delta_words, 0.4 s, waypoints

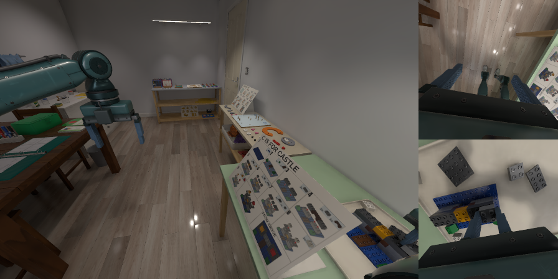R 599 480 185, 0 100 0, 13 0 -99, 30. L -274 225 371, 0 100 0, 98 0 19, 110. Base. Camera 570, 0 51 86, 100 0 0

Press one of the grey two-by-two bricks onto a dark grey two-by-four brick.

R down 12 tipaway 0 close 30 L down 1 B500500500
